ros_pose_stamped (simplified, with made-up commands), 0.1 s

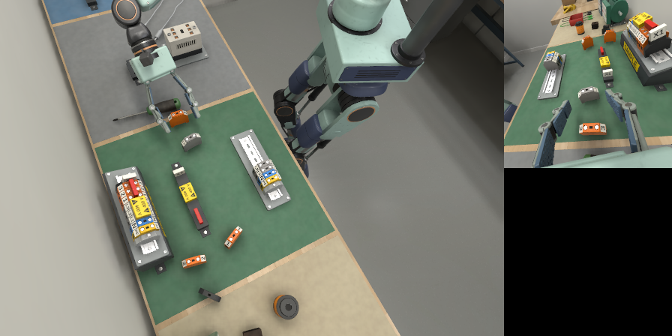R 515 205 80, -37 67 -64, 87 48 0, 80. Base. Camera 422 662 803, -12 -38 -92, -99 9 9
pose: {position: {x: 0.5145, y: 0.2053, z: 0.0802}, orientation: {x: -0.459, y: -0.780, z: -0.217, w: 0.365}}
gripper: {position: 0.0797}
base: {forward: 0.0000, left: 0.0000, turn_left: 0.000}

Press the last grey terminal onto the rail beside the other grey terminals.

pose: {position: {x: 0.5091, y: 0.2161, z: 0.0632}, orientation: {x: -0.455, y: -0.782, z: -0.216, w: 0.366}}
base: {forward: -0.0003, left: 0.0001, turn_left: 0.000}
